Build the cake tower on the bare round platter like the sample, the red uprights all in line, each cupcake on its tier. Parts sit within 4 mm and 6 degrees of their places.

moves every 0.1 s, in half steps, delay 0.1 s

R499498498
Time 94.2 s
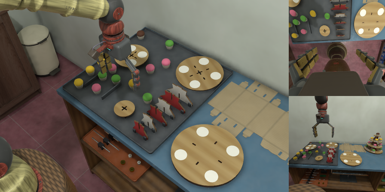C547 R464694450500600500573500432132e399573385

B502503500
B508510500
R499496498 B516520500
B525530500
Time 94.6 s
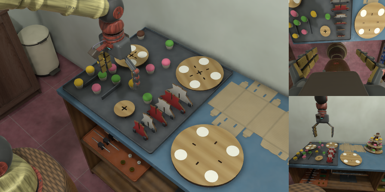C547 R464694453500600500573501432132e399573390

B531538500
B537544500
B540549500
B541551500
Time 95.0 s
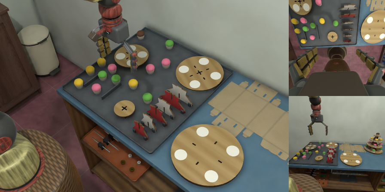C547 R461694477500600500573500432132e396573412

R497496497 B541550500
B539547500
B535542500
B529536500
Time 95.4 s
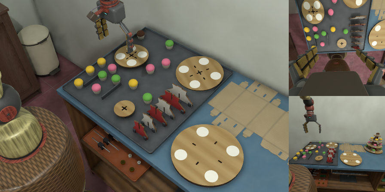C547 R457694503500600499573500432132e392573437

B522527500
B514517500
hold
hold
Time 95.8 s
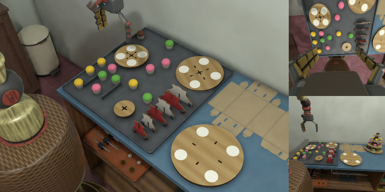C547 R456694513500600499573500432132e391573446

hold
hold
hold
R504504499500504500460
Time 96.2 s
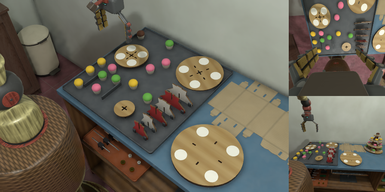C547 R456694512500600500573500432132e391573447

R511508490500510500460
R521516482500520500460
R532524481500528500500
R539534478500532500500
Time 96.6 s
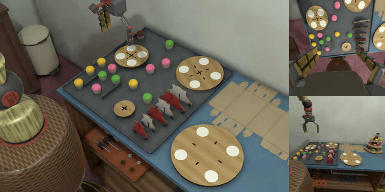C547 R460698510499600500563500423128e394574448

R543538477500536500460
R544538474501538497460
R543536473501538497460
R544536474499538498460
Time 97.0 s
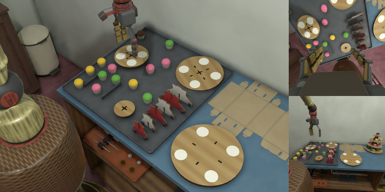C547 R470706505499600500541500409094e402577451

R544538474499538498460
R545538476499538498460
R544536474500538500460
R544536474499538498460
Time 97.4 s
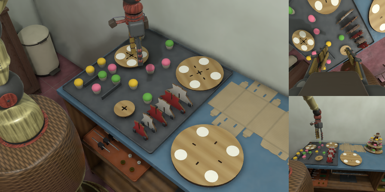C547 R479715501499600500514500401057e410581454

R542538475499538498465
R543538477501538497500
R543536477501540497500
R542536475499540498500
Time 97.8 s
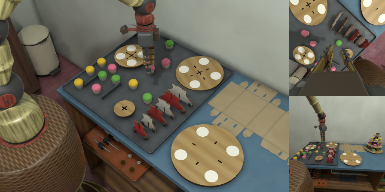C547 R488723496500600500486500401022e419585455

R545536476499538498500
R543538477500538500500
R543538477500538500500
R542538475499538498500
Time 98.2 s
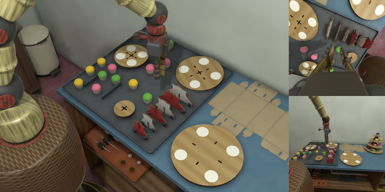C547 R498732491499600500459499409022e429591456

R542536475499538498500
R539532478501536497500
R534530482499532498500
R523520486499522498500
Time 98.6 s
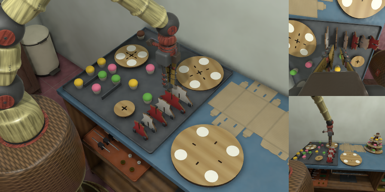C547 R507739487499600500437499422022e437597456

R512512492499514498500
R505502496
hold
hold
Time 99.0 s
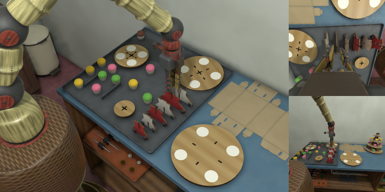C547 R509741486500600500432500426022e439599456

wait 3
R496494499
hold
R496494499
hold
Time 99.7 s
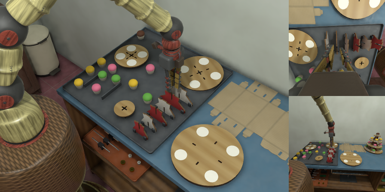C547 R509741486500600500433500426022e438598456

hold
R496508501
R496522501
R497544499
R499556498
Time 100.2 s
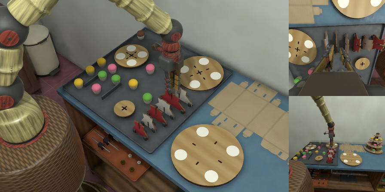C547 R509746486500600499433500426022e441601457

R497566499
R498562501
R496550499
R497530499
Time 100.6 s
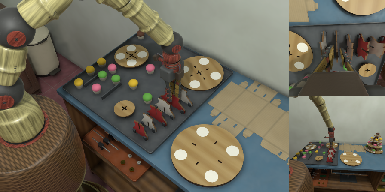C547 R509759486500600499433499426022e446609459

R496512499
hold
hold
R498498501500500500478
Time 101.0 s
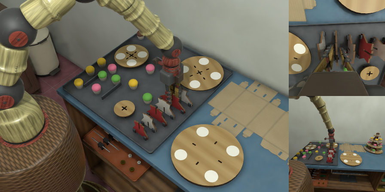C547 R508761486500600500433500426022e447610459

hold
hold
R497496499
hold
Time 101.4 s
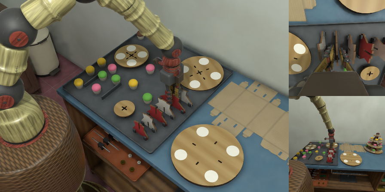C547 R509761486500600499433499426011e447610460

hold
hold
hold
hold
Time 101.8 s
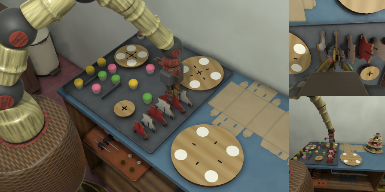C547 R509761486500600499433499426004e447610459

hold
R497482499
R497468499
R498452501
R497442499
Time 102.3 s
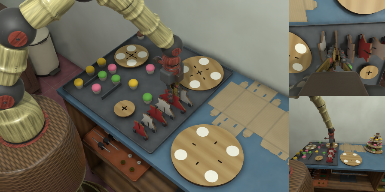C547 R509758486500600500433500426004e445607458

R500426494
R505414484502500499500
R515420457503502497500
R526434428507502496500
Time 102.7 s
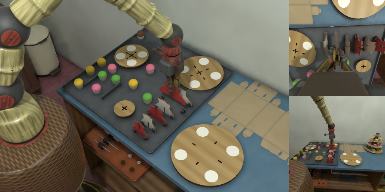C547 R510743483501600501433501426004e438598453

R537462403508500493500
R542486393509500490500
R541502391509500490500
R542502393509500490500
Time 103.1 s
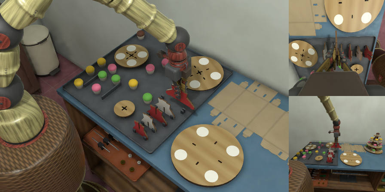C547 R518737464506600507432509427004e439596440

R540502394507500489500
R539502392507500489500
R539502392509500489500
R540502394509500490500
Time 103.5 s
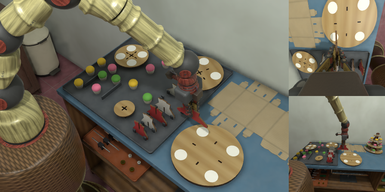C547 R527738441513598514434519428004e442598428

R536510401508500491500
R532514415506500492500
R518522447
R506522479
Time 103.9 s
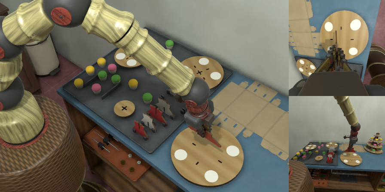C547 R535741422517596520435527429004e446603418

R499514498499502498500
R497504503
hold
hold
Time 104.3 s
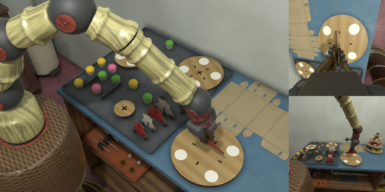C547 R535744421519596520435527430004e447604417

R497510499
R498526501
R499546503
R501552502499500498500
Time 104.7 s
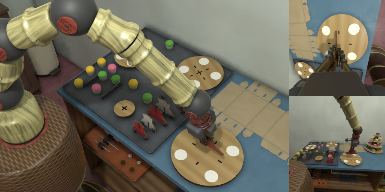C547 R536748421518596520435527429004e450607417

R498550501
R498534501
R496518499499500498500
R497506499
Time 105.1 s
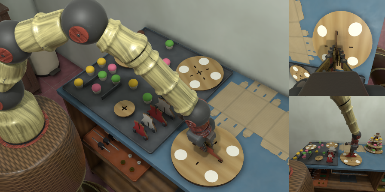C547 R536758421519596520435527429004e453612417

R495500497
R495500497
R495498497497500503500
R496498499492500507500
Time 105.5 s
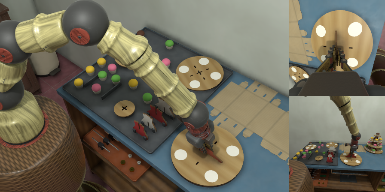C547 R536759421519596520435528429004e453613417

R499498504486498513500
R503500508479498520500
R508500510477500520500
R508500510479502518500
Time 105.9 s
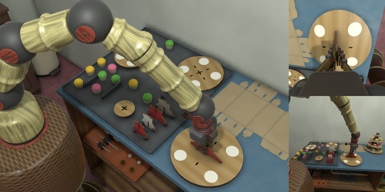C547 R536759422508599509433512426004e458615422

R505498509485500511500
R502496506492500507500
R501496502
hold
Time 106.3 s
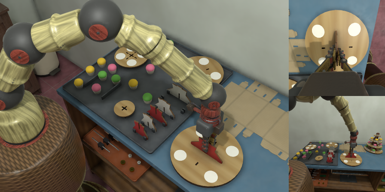C547 R538760423500600499433499426004e461617425

hold
R501498502499500498524
hold
hold
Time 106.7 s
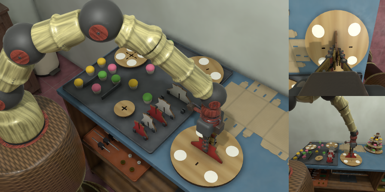C547 R538760423500600499433499426004e461617426

hold
hold
hold
R496494499
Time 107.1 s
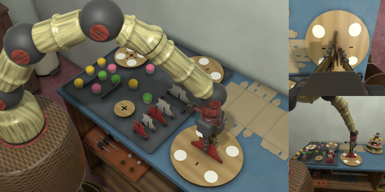C547 R538760424500600499433499426020e461617426

hold
hold
hold
hold
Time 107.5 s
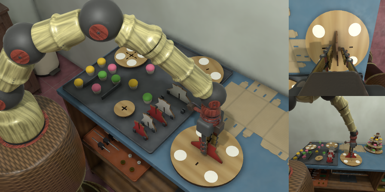C547 R538760424501600499433500426030e461617426

hold
hold
hold
hold
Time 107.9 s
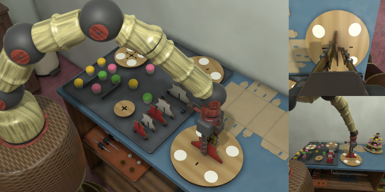C547 R538760424501600499433500426030e461617426

hold
hold
hold
hold
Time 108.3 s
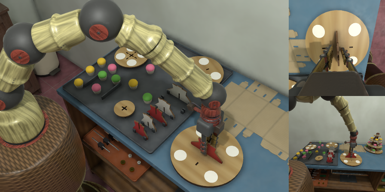C547 R538760424501600499433500426030e461617426

hold
hold
hold
R498482501
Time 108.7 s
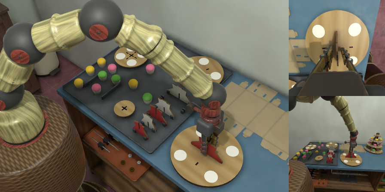C547 R538760424501600499433500426030e461617426

R498466501
R498436501
R493416504
R490406527
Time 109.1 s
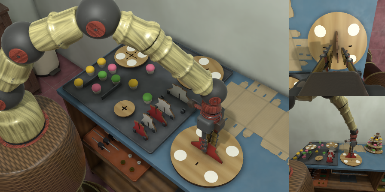C547 R538752424501600499433500426030e456611426

R485418556501502502492
R480454585
R476486603501500502500
R473508613
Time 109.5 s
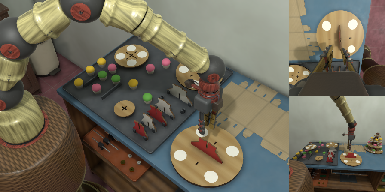C547 R535739436500600499432499427030e451604434

R473508613
R472508611
R472506611
R473508613
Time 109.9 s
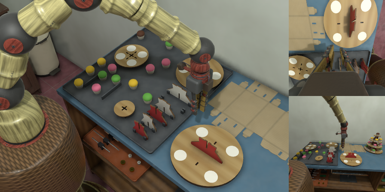C547 R530741460500600499432499426022e449604445

R472508611
R474508604
R476506592
R483504567
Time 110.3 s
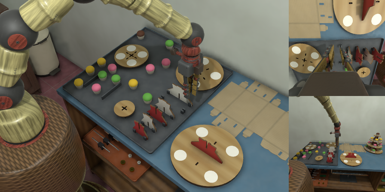C547 R524743482500600499432499426022e448606456

R487500542
R493498517
hold
R497496499502500499500
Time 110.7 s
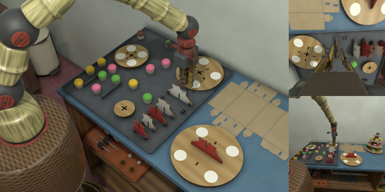C547 R522744490500600499432499426022e447607459

hold
hold
hold
hold
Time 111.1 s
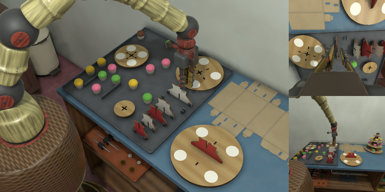C547 R522744490500600500432500426022e447607459

hold
hold
hold
hold
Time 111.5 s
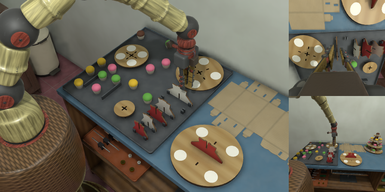C547 R522744490500600500432500426022e447607459

hold
hold
R498506501
R498518501
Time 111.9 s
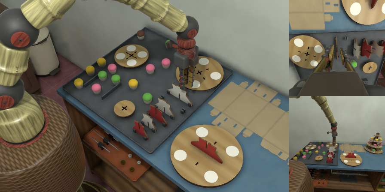C547 R523744490500600500432500426022e447607459

R497538499
R497550499
R496558499501500502500
R498554501
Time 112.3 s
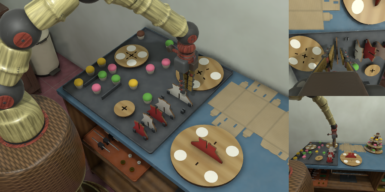C547 R523753490500600499432499426022e451613460

R496542499
R496526499
R498510501
hold
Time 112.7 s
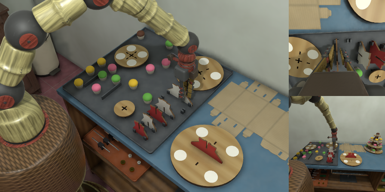C547 R522762490499600500432499426022e454617461

hold
R497496499500500500478
hold
hold
hold
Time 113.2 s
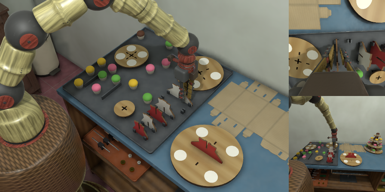C547 R523762490499600500432499426021e454617461

hold
hold
hold
hold
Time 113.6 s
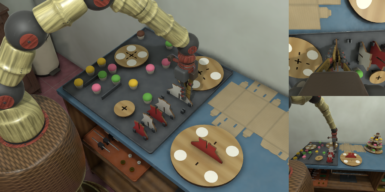C547 R523762490499600500432499426004e454617461

hold
hold
R496482501
R498468501
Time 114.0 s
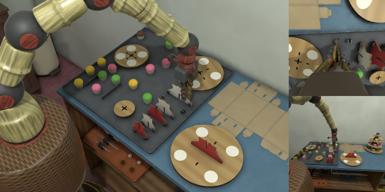C547 R522761490499600500432499426004e454617461

R498452501
R497446499
R499432496500498500500
R501424489500492500500
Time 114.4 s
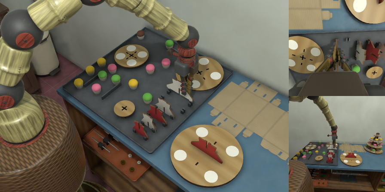C547 R523751490499600500433499426004e450611459

R506428473500480500500
R511444456500470500500
R514462449498464501500
R514478447498462501500
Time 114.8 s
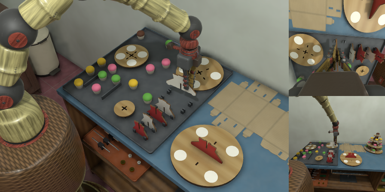C547 R525739482499600500448500415004e447605454

R514484447500460500500
R514486447500460500500
R514484447500462500500
R514484449497462499500
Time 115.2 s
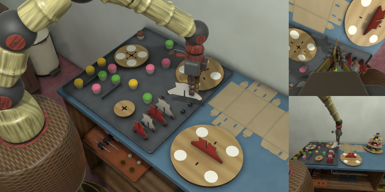C547 R529737471499600500474500404004e448604448

R516482448499462498500
R516484446500462500500
R516484446500462500500
R514484447498460501500
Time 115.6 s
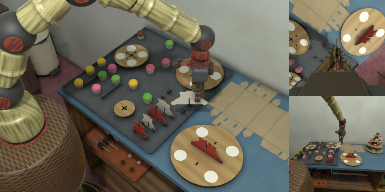C547 R533734460499600500501500400004e448603443

R514484447498460501500
R514484447500462500500
R514484447500462500500
R514484447499462498500
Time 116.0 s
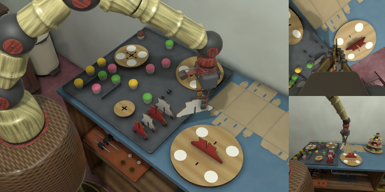C547 R536732449499600500529500404004e449603438

R514484449499462498500
R514484447500462500500
R514482447500460500500
R514484447500462500500
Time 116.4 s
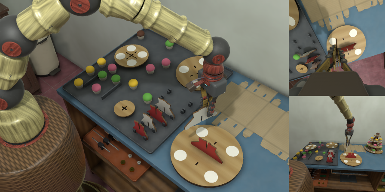C547 R540729438499600500554501416004e450603432

R513484451499464498500
R511486458498468501500
R507490470498476501500
R502492480500486500500
